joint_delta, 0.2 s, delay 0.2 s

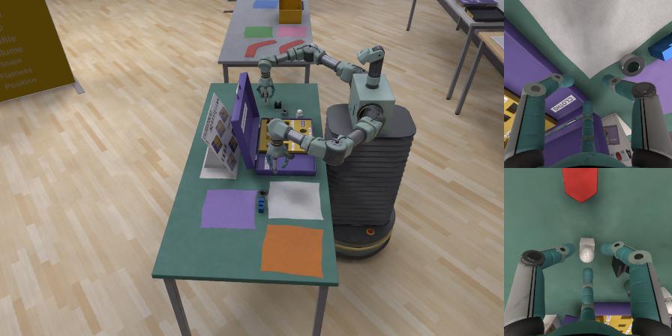R joints 104 46 -115 67 -104 96 19, 584 -399 53, 0 0 -100, -86 50 0, 46, tips 0 -31 146, 27 15 147, -27 15 147. L joints 106 57 -99 94 -119 115 79, 502 368 120, 0 -1 -100, 16 99 -1, 50, tips 0 33 147, 28 -17 147, -29 -17 147. Torso joints 253. Base. Camera 485 1786 1354, 7 -75 -66, -100 -7 -4

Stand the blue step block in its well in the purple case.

R492502504503499489511500t500499500i500500500m500500500 L498504467305495488340500t500500500i500500500m500501500 B500500500
